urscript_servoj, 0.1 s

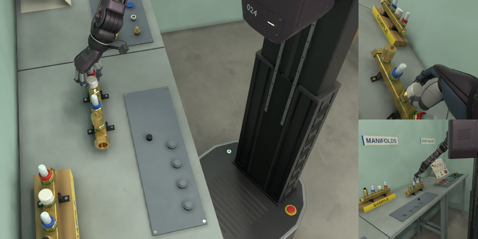R joints 39 75 -80 102 23 -32 70, 426 -352 123, 0 0 -100, 100 -5 0, 25, tips 12 19 104, 20 57 106, 5 58 105, -8 35 47, -18 35 43. Torso joints 850. Base. Camera 786 499 1123, -38 -46 -80, -77 63 0
servoj([0.6825, 1.3052, -1.3973, 1.7887, 0.3976, -0.5547, 1.2137])
rq_move(174)
set_thumb([0.012, 0.019, 0.104])
set_index([0.020, 0.057, 0.106])
set_middle([0.005, 0.058, 0.105])
set_ring([-0.008, 0.035, 0.047])
set_little([-0.018, 0.035, 0.043])
set_torso([0.850])
set_base([0.000, 0.000, 0.0000])

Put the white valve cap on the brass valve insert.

servoj([0.6689, 1.2958, -1.3914, 1.7807, 0.3728, -0.5562, 1.2343])
rq_move(221)
set_thumb([0.015, 0.037, 0.099])
set_index([0.019, 0.048, 0.103])
set_middle([0.005, 0.048, 0.102])
set_ring([-0.009, 0.035, 0.047])
set_base([0.000, 0.000, 0.0003])
